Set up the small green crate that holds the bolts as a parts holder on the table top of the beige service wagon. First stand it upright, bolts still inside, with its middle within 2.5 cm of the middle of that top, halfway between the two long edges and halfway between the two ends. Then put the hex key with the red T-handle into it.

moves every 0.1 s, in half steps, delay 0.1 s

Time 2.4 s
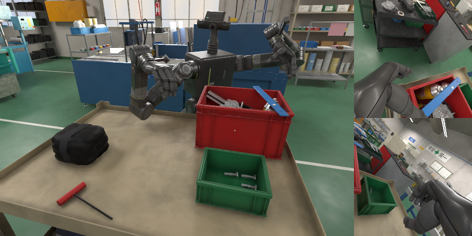C526 R495563413523584451556447436036t515521624i521572626m504572625r488573622l472575609e456604482 L617553476447555435416461537096t515512623i521394624m504394625r487393622l472396602e676555557

R535548448495466517500
R538550449495464517500
R541548446495464517500
R543548445497464515500
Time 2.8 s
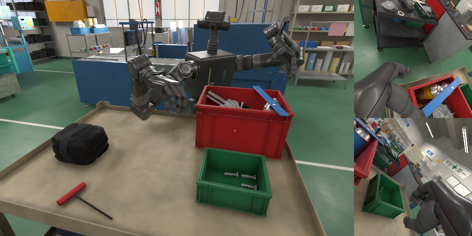C526 R502574402525586455576454455037t515521624i521572626m504572625r488573622l472575609e458603480 L617553476447555435416461537096t515512623i521394624m504394625r487393622l472396602e676555557

R544550444497464515500
R547552444497464515500
R549552443497464515500
R549550443497464515500
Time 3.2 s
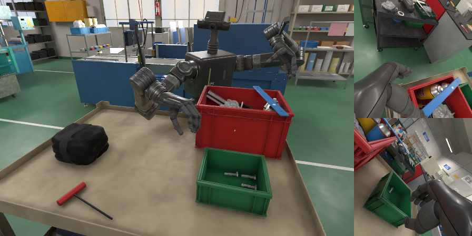C526 R511585390526588461590463477037t515521624i521572626m504572625r488573622l472575609e466599472 L617553476447555435415461537096t515512623i521394624m504394625r487393622l472396602e676555557

R548548445499466514500
R545544451499468514500
R532530469498478510500
R514512489
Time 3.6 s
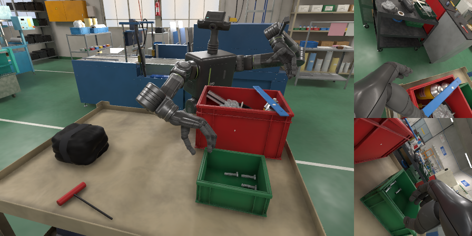C526 R521595379527590467596472499037t515521624i521572626m504572625r488573622l472575609e481590462 L617553476447555435416461537096t515512623i521394624m504394625r487393622l472396602e676555557

hold
hold
hold
hold
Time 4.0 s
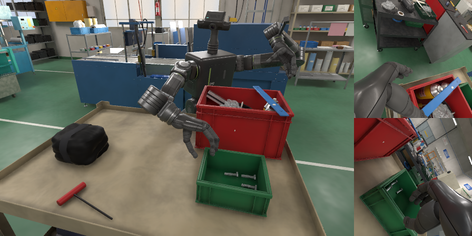C526 R522596378526590467596472502037t515521624i521572626m504572625r488573622l472575609e484588460 L617553476447555435416461537096t515512623i521394624m504394625r487393622l472396602e676555557

hold
R503496503
R502494506
hold
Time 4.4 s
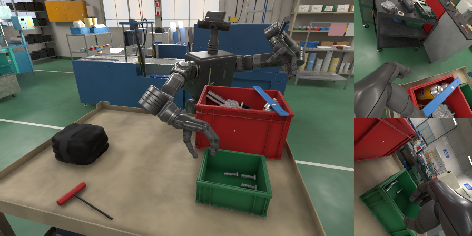C526 R522596378526590467596472501037t515521624i521572626m504572625r488573622l472575609e484588460 L617553476447555435416461537096t515512623i521394624m504394625r487393622l472396602e676555557

hold
hold
R500520503
R501544502
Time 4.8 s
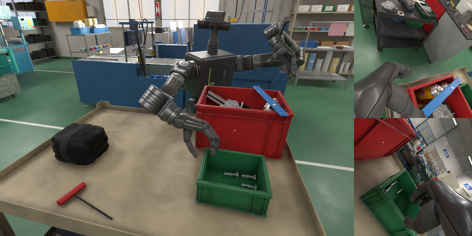C526 R522596378526590466596472501037t515521624i521572626m504572625r488573622l472575609e484588460 L617553476447555435416461537096t515512623i521394624m504394625r487393622l472396602e676555557

R501558502
R501558502t500503500i500496500m500497500r500497500l500497500
R500556503t500505500i500494500m500495500r500495500l500495500
R501552502501500502500i500494500m500495500r500495500l500495500
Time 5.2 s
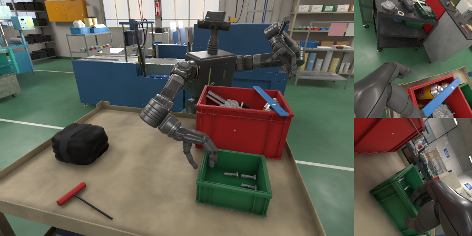C526 R522608378526591467596472501033t515522624i521570626m504571625r488571622l472573609e483594462 L617553476447555435416461537096t515512623i521394624m504394625r487393622l472396602e676555557

R501544502t500504500i500494500m500495500r500495500l500495500
R503532503t500504500m500495500r500495500l500495500
R501516504t500504500
Rt500502499i500497499m500500499r500494500l500494500
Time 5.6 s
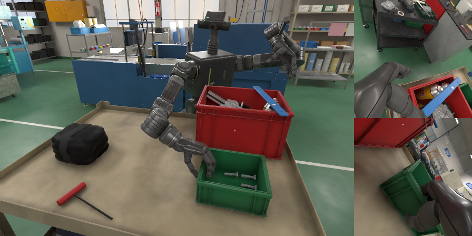C526 R522617378526591467596473501022t515528624i521564626m504564625r488565622l472567609e483598463 L617553476447555435416461537096t515512623i521394624m504394625r487393622l472396602e676555557

Rt501508498i500494498m500499499r500495500
Rt501514495i500491497m500498498
Rt502523492i499487496m500494498
R500498503t503524489i499486495m500493498
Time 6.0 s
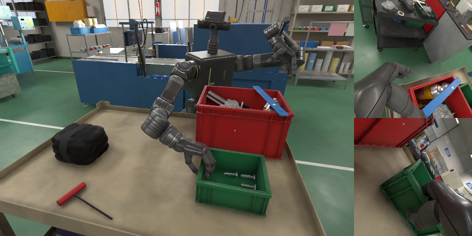C526 R522617378526591467596473501006t516539621i521558624m504562624r488559622l472562609e483599464 L617553476447555435416461537096t515512623i521394624m504394625r487393622l472396602e676555557

Ri499488495m500495498
Rt502521490i500484494m500494499r500497500l500496500
Ri500483494r500496500
Rt502522489m500495499r500496500l501496500
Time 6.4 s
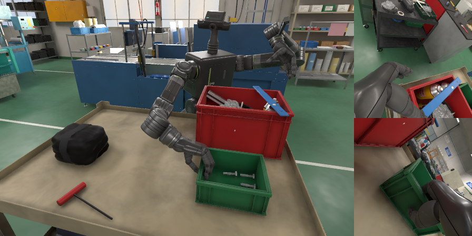C526 R522617378525591467596474500000t516542620i521556624m504556622r488558622l472559609e483599464 L617553476447555435416461537096t515512623i521394624m504394625r487393622l472396602e676555557

Rt503524489i498482493m500495499r500496500l501496500
Rt503524488i498482492m501494498
Rt503525488i500481492r500497500l500497500
R498486501r501494497
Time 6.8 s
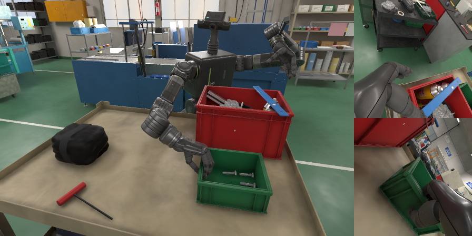C526 R522617378525591467597474501000t515542621i516555624m504555623r487554622l472556609e483599464 L617553476447555435416461537096t515512623i521394624m504394625r487393622l472396602e676555557

R493462501497498497500
R476438502
R451428506t504527486r500497499l501498499
R421440510498498494500
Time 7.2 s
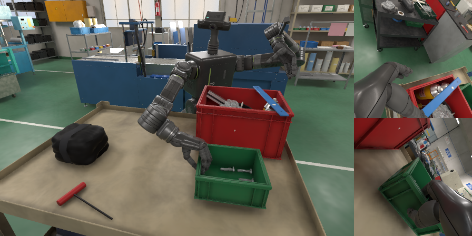C526 R519610378525591467596474502000t515541622i517554624m505554623r488553622l472555610e482596463 L617553476447555435416461537096t515512623i521394624m504394625r487393622l472396602e676555557

R399462509
R388480514499498496500
R391492524
R396496540500498497500
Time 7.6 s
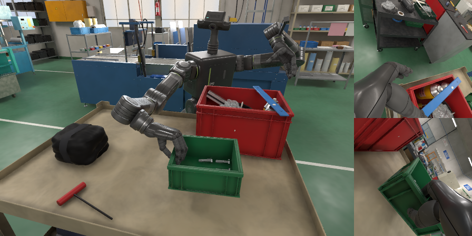C526 R498604380527590466596472503000t515541622i517554624m505554623r487553622l472555609e476587463 L617553476447555435416461537096t515512623i521394624m504394625r487393622l472396602e676555557

R403498561
R412500576499498498500
R426502586500498500500i503481491m500494497l500499500
R438502589
